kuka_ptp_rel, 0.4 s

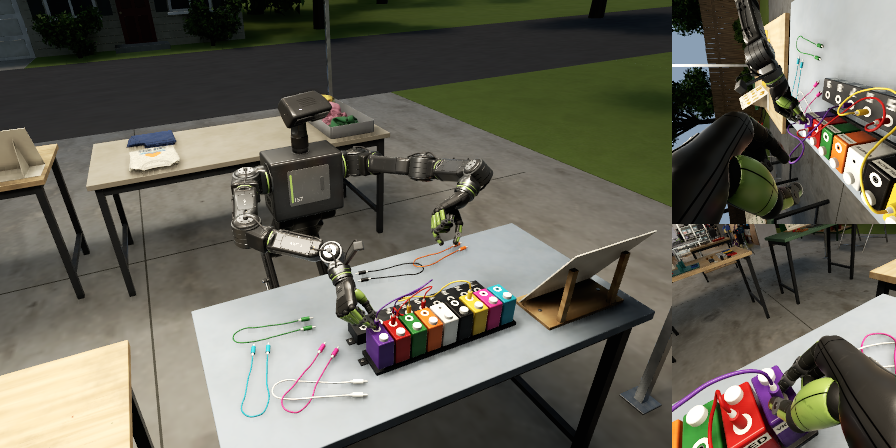R joints 86 17 -89 62 36 -51 127, 755 -61 119, 53 53 -66, 71 -70 0, 0, tips 17 38 124, 16 59 126, 6 45 63, -10 43 56, -22 41 51. L joints 99 26 -72 31 125 -81 -120, 691 203 267, 67 -26 -70, 37 93 0, 13, tips 16 -27 124, 15 -67 125, 6 -43 74, -10 -40 66, -21 -39 59. Torso joints 356. Base. Camera 1576 -479 935, -81 32 -49, 39 92 -4

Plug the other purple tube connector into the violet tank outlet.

R: PTP_REL {A1 -0.08, A2 -0.03, A3 0.01, A4 -0.14, A5 -0.04, A6 0.12, A7 -0.04}
R: GRIP(0.2)
L: PTP_REL {A1 -0.01, A2 0.08, A3 0.00, A4 0.16, A5 0.00, A6 0.04, A7 0.07}
L: GRIP(12.6)
